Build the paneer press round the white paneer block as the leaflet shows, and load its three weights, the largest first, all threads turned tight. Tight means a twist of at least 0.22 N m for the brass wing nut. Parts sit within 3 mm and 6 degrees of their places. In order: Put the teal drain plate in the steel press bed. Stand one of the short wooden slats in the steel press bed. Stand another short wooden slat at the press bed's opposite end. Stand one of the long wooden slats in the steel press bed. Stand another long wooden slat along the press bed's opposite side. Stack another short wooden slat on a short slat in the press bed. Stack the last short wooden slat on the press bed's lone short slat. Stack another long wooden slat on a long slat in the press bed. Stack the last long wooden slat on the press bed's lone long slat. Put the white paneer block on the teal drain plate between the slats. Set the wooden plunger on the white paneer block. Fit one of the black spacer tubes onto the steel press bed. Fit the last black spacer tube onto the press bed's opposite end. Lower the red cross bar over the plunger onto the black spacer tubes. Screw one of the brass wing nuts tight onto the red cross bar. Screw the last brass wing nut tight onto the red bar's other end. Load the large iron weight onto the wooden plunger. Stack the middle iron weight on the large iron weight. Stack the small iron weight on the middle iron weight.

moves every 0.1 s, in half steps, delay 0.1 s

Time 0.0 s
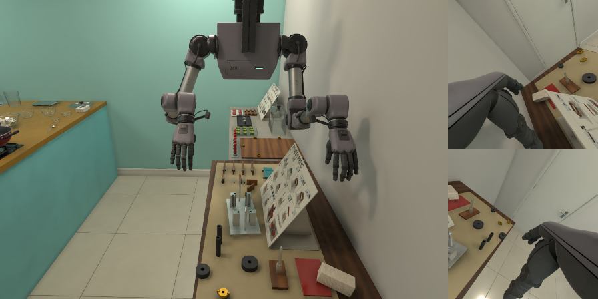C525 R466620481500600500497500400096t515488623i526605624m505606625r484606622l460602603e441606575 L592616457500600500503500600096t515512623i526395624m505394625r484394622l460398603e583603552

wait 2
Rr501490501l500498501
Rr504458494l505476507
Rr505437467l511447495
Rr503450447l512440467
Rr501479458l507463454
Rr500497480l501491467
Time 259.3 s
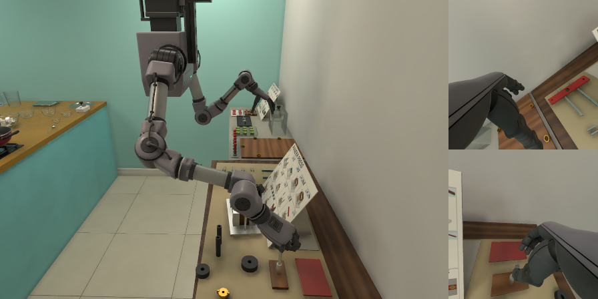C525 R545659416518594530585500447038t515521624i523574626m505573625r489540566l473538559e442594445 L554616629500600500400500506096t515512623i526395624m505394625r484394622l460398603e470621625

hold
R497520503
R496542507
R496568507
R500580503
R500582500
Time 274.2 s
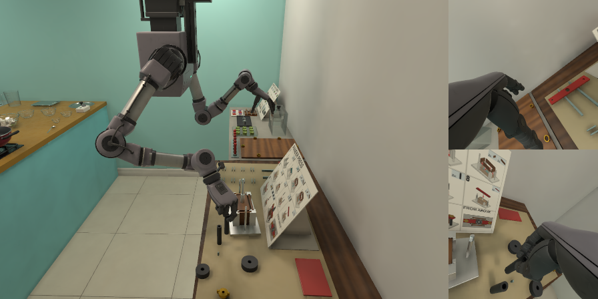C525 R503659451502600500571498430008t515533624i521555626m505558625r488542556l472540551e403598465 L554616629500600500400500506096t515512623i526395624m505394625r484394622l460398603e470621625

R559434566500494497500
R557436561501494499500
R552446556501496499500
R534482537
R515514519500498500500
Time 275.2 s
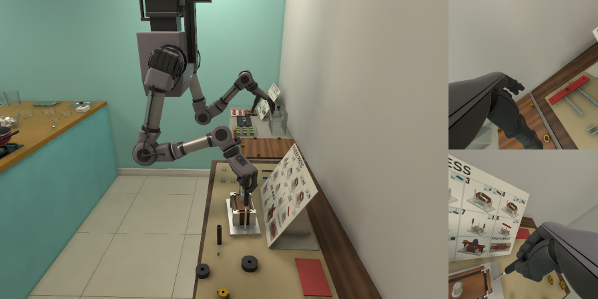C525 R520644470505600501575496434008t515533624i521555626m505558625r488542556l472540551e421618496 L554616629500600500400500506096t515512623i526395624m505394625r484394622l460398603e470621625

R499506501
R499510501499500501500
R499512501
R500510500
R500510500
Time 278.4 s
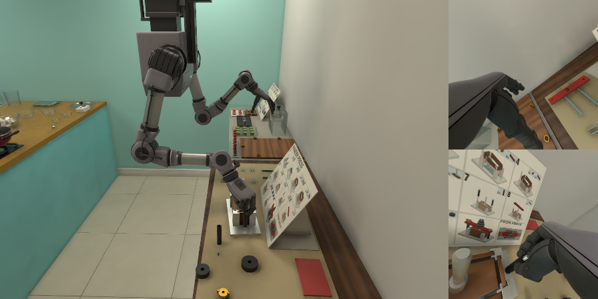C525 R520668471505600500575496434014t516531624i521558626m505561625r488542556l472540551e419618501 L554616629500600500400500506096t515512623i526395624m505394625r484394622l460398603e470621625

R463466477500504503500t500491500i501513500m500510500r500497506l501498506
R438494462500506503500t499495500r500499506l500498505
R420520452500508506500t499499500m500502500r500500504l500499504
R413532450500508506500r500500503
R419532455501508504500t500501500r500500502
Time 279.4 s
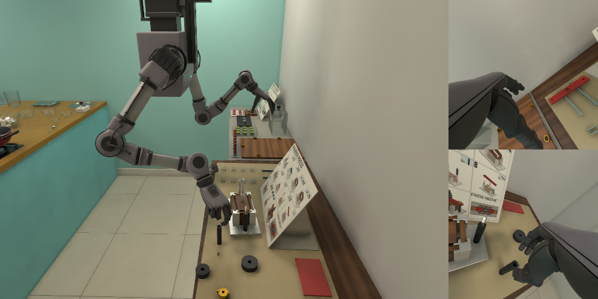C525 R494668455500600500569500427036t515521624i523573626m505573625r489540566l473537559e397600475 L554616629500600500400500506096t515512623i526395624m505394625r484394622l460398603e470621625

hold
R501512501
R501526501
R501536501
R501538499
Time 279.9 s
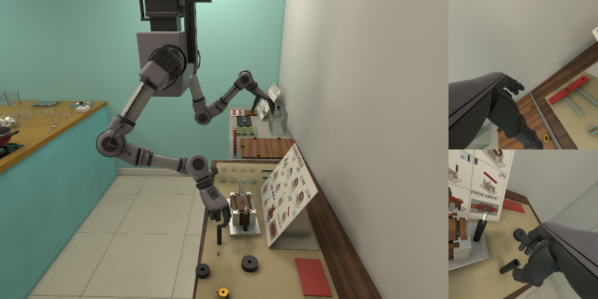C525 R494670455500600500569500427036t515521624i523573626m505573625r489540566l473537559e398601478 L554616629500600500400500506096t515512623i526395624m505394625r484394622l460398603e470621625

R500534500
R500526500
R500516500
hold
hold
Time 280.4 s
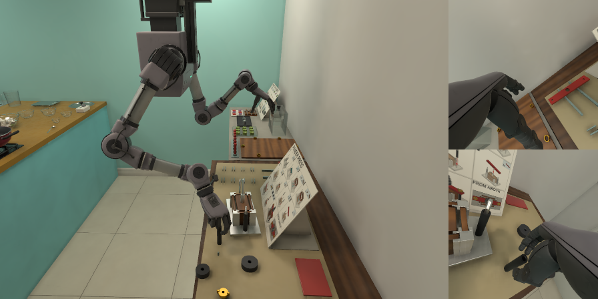C525 R494678455500600500569500427036t515521624i523573626m505573625r489540566l473537559e400604482 L554616629500600500400500506096t515512623i526395624m505394625r484394622l460398603e470621625

hold
Rt500503500i500496500m500497500
Rt500504500i499494500m500495500
Rt500504500
Rt500504500i499494500m500495500
Rt500503500i499494500m500495500
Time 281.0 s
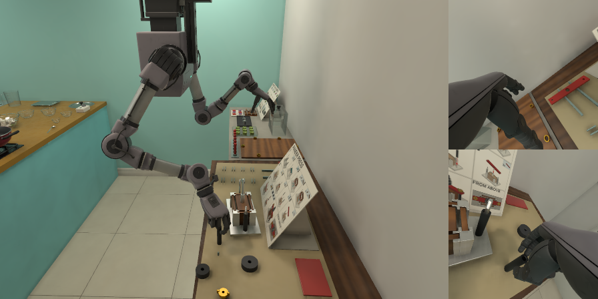C525 R494678455500600500569500427027t515525624i522567626m505568625r489540566l473537559e400604482 L554616629500600500400500506096t515512623i526395624m505394625r484394622l460398603e470621625

Rt500503500i499494500m500495500
Rt500503500i499494499m500495500
Rt500504500i499494499m500495500
Rt500504500i499495500m500495500
Rt500504500i500496500m500495500
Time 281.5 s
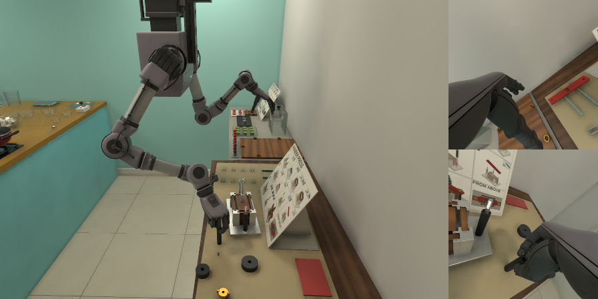C525 R494678455500600500569500427015t515530624i521558625m505561625r489540566l473537559e400604482 L554616629500600500400500506096t515512623i526395624m505394625r484394622l460398603e470621625

Rt500501500i500501500m500499500
Rt501508498i500497499m500497499r500500499
Rt502515495i500494497m500494496r500500497l500500498
Rt502517494i499492497m500492496
R500492500r500500497l500500497
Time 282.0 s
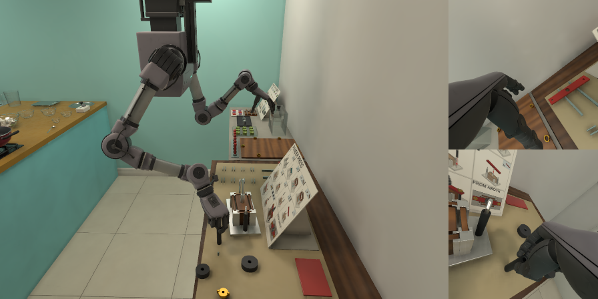C525 R494678455500600500569500427010t515532624i521556625m505559625r489540565l473537559e400604482 L554616629500600500400500506096t515512623i526395624m505394625r484394622l460398603e470621625

R500476500t501516495i499492497m500491496r500500497
R499464499t501515495l500500498
R500462500r500500497l500500498
R500470500t501512497i500494498m500492497l500500498
R500486500r500501497l500501498
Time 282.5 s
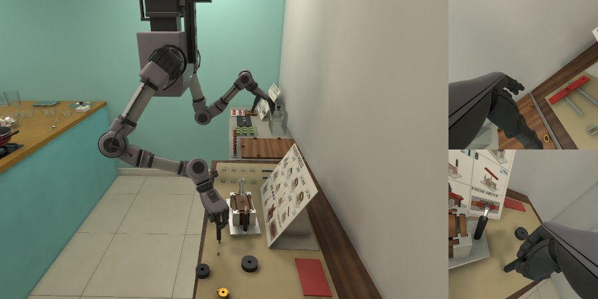C525 R494672455500600500569500427009t515533624i521555625m505559625r489540560l473537555e398602478 L554616629500600500400500506096t515512623i526395624m505394625r484394622l460398603e470621625

Rl500501498
Rt501513496r500501498l500501498
hold
B500503500
Rr500501499l500501499 B499512500
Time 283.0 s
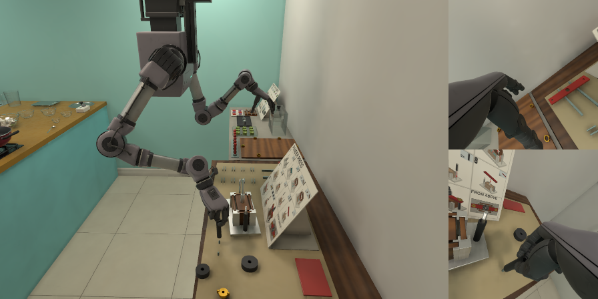C525 R494670455500600500569500427009t515533624i521555625m505558625r488541557l473538552e398601477 L554616629500600500400500506096t515512623i526395624m505394625r484394622l460398603e470621625

B497525500
B495539501
B493550501
B492558501
B492563500
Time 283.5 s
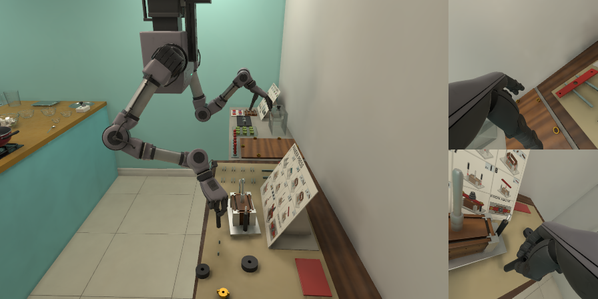C525 R493670476500600500569500427009t515533624i521555625m505558625r488542556l472539551e396601498 L553616651500600500400500506096t515512623i526395624m505394625r484394622l460398603e469621646

B492564500
R501500501 B492563500
B492558501
B493551501
B495539501
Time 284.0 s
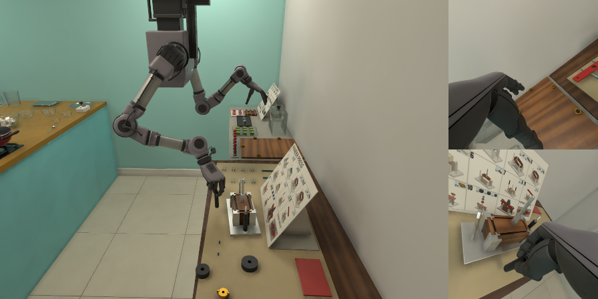C525 R490670509500600500569500428009t515533624i521555625m505558625r488542556l472539551e394601530 L550616683500600500400500505096t515512623i526395624m505394625r484394622l460398603e466621678

B497527500
B498513500
hold
hold
hold
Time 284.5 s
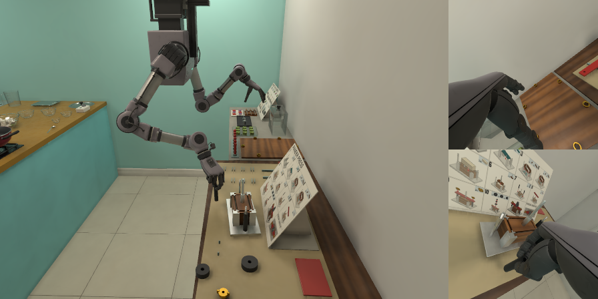C525 R490670515500600500569500428009t515533624i521555625m505558625r488542556l472539551e394601537 L550616689500600500400500505096t515512623i526395624m505394625r484394622l460398603e465621685

hold
hold
hold
R503484500
R507466502
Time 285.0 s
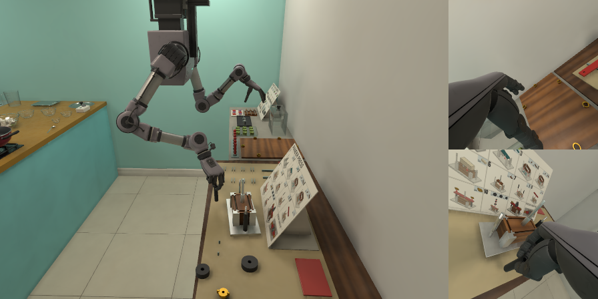C525 R490670515500600500569500428009t515533624i521555625m505558625r488542556l472539551e394601537 L550616690500600500400500505096t515512623i526395624m505394625r484394622l460398603e466621685

R520444504500498500500
R532432508
R552428512499496501500t500514496m500491496r500501500l500501500
R566432515499494501500
R576434517499492501500
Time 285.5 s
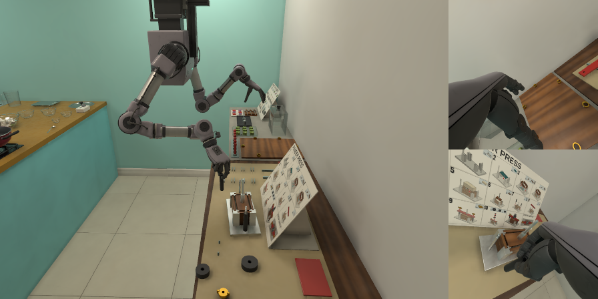C525 R500653518499600499571500430009t514533624i521555625m505558625r488543556l472540551e400603532 L550616690500600500400500505096t515512623i526395624m505394625r484394622l460398603e465621685

R579438517499492501500
R574448515499494501500
R565462516500496503500
R539490510t502515495
R518514505500498500500
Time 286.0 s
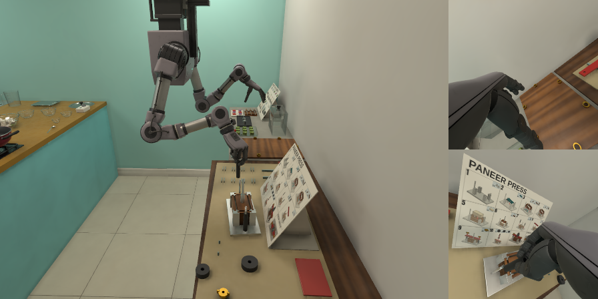C525 R517641522498600499574501433009t514533624i521555625m505558625r488543556l472540551e421615540 L550616690500600500400500505096t515512623i526395624m505394625r484394622l460398603e465621685

R501520499t502516494m500490495
R499508499
hold
Rt502516495
hold
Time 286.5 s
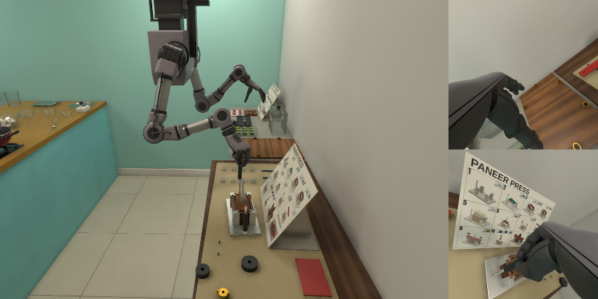C525 R517644522498600499575501433009t514533624i521555625m505558625r488543556l472540551e420615541 L550616690500600500400500505096t515512623i526395624m505394625r484394622l460398603e466621685

R500500503497500500500
R500502506493500498500t502517494i500493497m500489494
R500502506493500498500t502518494i499493498
R500502506493500498500
R498502504493500498500
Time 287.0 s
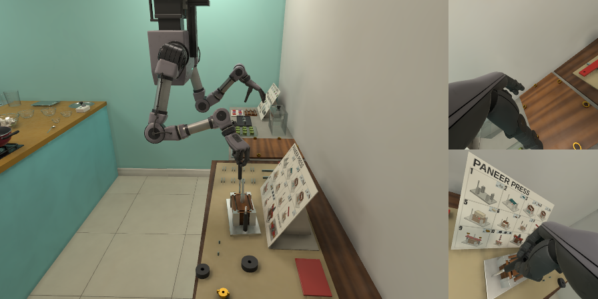C525 R517644522499600495575497434008t515533624i521555625m505558625r488543556l472540551e420617546 L550616690500600500400500505096t515512623i526395624m505394625r484394622l460398603e466621685

R498502507493500498500
R498502504493500498500
R501504501
R501506501
R501506499
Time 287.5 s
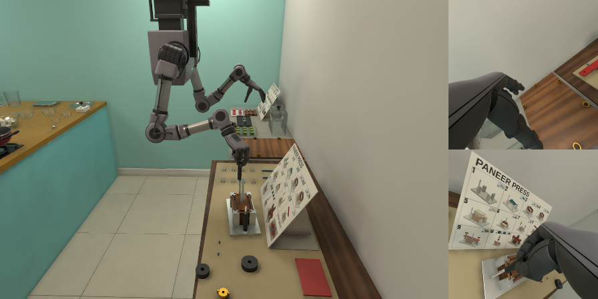C525 R517645523500599490575493434008t515533624i521555625m505558625r488543556l472540551e420618552 L550616690500600500400500505096t515512623i526395624m505394625r484394622l460398603e466621685

R500510500
R500510500
R499508501
R500502500
hold
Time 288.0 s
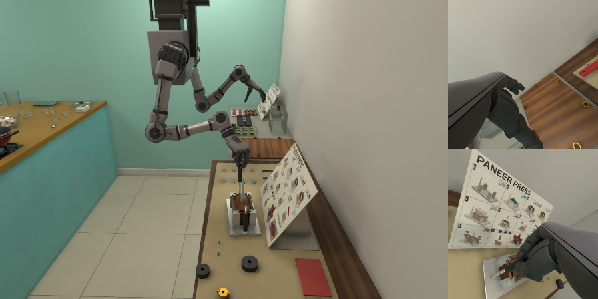C525 R517647523500599490575493434008t515533624i521555625m505558625r488543556l472540551e420618553 L550616690500600500400500505096t515512623i526395624m505394625r484394622l460398603e466621685

hold
R500512500
R500528500
R500548500
R500562500
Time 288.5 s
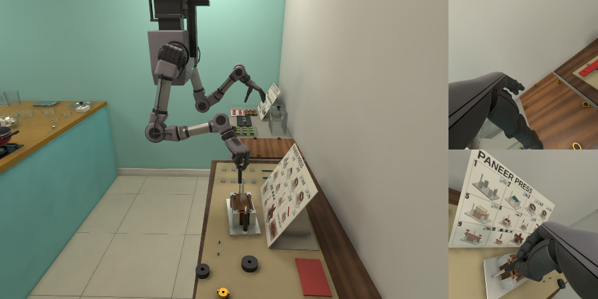C525 R518651523500599490575493434008t515533624i521555625m505558625r488543556l472540551e419618553 L550616690500600500400500505096t515512623i526395624m505394625r484394622l460398603e466621685

R499568501
R497572503
R497572506500500500500
R497568506t504516495m500486494
R497554506
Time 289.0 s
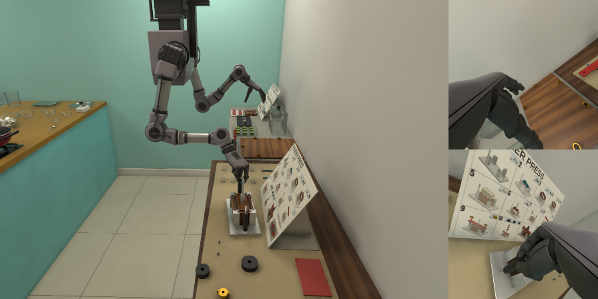C525 R518670522500599489575493434007t514535623i521555625m505560626r488543556l472540551e419619557 L550616689500600500400500505096t515512623i526395624m505394625r484394622l460398603e466621685

R497536506
R500518506
R500508506
Rt503514495i499492497m500485493
hold
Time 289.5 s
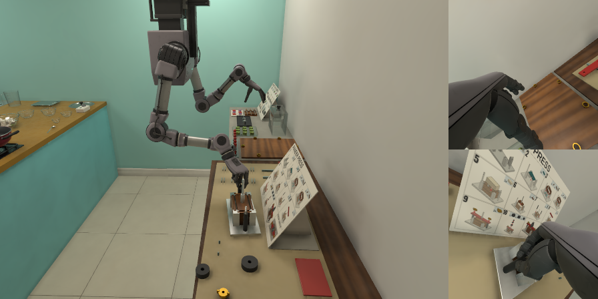C525 R518674522500599489575493434007t515536624i521555625m505561626r488543556l472540551e419619558 L550616689500600500400500505096t515512623i526395624m505394625r484394622l460398603e466621685

Rt502511496i500494497m500488494
Rt501504499i500498499m500496498
R497500506t500499500i500501500m500501500
hold
R498496504t500499500i500501500
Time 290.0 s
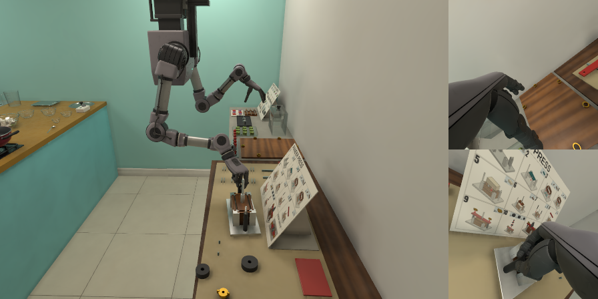C525 R517674523500599489575493434009t515535624i521556625m505563626r488543556l472540551e419619558 L550616690500600500400500505096t515512623i526395624m505394625r484394622l460398603e466621685

R499484501t500498500i500502500m500499499
R500468500t500497500i500504500m500501499
R500454500t500493500i501509500m500504498r500499503l500499502
R500448500t500490500i501512500m500507498r500499505l500499504
R500452500t500488500i501513500m500509499r500499505l500499504
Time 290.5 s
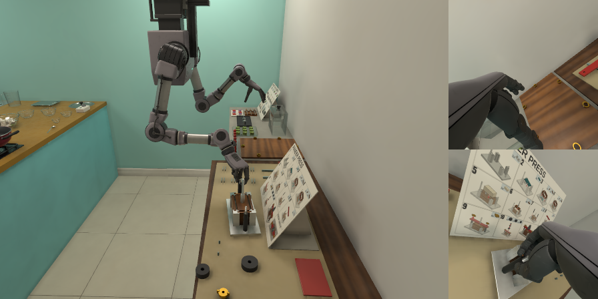C525 R517667523501599490575493434020t515530624i522562625m505567625r488542558l472540552e418619557 L550616690500600500400500505096t515512623i526395624m505394625r484394622l460398603e466621685

R500460500t500487500i501512500m500509500r500499505l500499505
R500478500t500488501i501512501m500510501r500499504l500499504
Rr500498504l500499503
Rl500499502
hold
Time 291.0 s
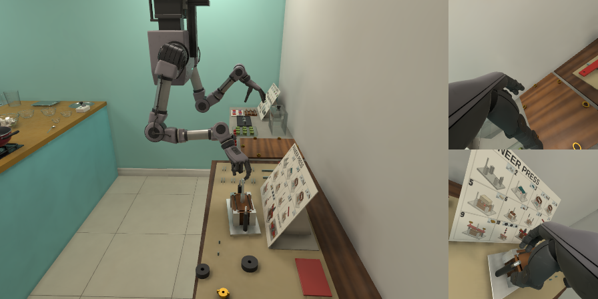C525 R517660523500599490575493434054t515512625i524581626m505581626r489540566l473538559e418619556 L550616690500600500400500505096t515512623i526395624m505394625r484394622l460398603e466621685

B500500501
B500501510
B501505527
B502509545
B502511558
B501512563
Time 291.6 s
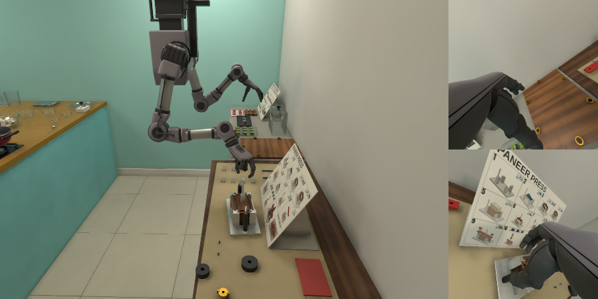C525 R527660533501599490580493441054t515512625i524581626m505581626r489540566l473537559e427619558 L544616702500600500400500496096t515512623i526395624m505394625r484394622l460398603e459621691

B501511560
B501510549
B501506532
B501503514
hold
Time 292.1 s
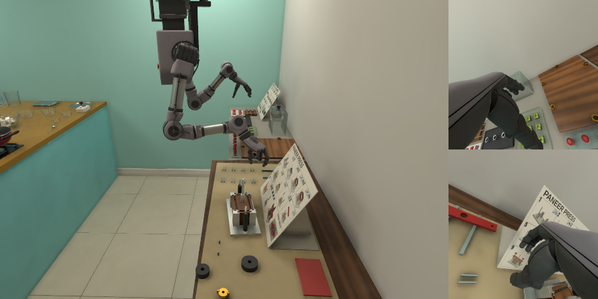C525 R542660556503599490589493455054t515512625i524581626m505581626r489540566l473537559e437619562 L530616725500600500402500480096t515512623i526395624m505394625r484394622l460398603e450621698

hold
hold
hold
hold
R507508513504496499500
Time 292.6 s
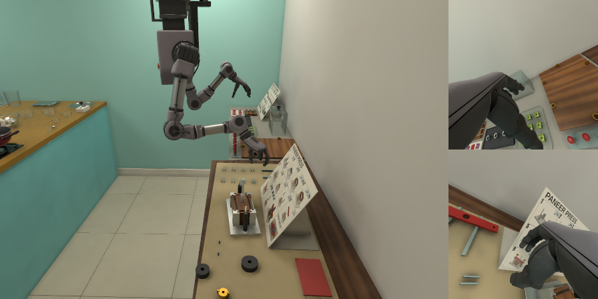C525 R542660556503599490589493455054t515512625i524581626m505581626r489540566l473537559e437619561 L530616725500600500402500479096t515512623i526395624m505394625r484394622l460398603e450621698

R515518525507490499500
R528530539511482498500
R541538550517478498500
R553542554520476498500
R565540555520476498500
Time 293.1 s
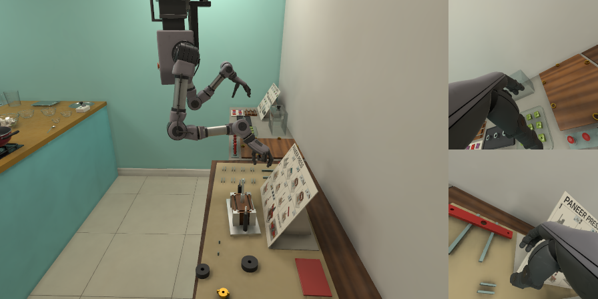C525 R550668566505600502595496469054t515512625i524581626m505581626r489540566l473537559e443621566 L530616725500600500402500479096t515512623i526395624m505394625r484394622l460398603e450621698

R575540551517478498500
R582536547516480499500
R583534542516480499500
R585530541516482499500
R581528534514484500500
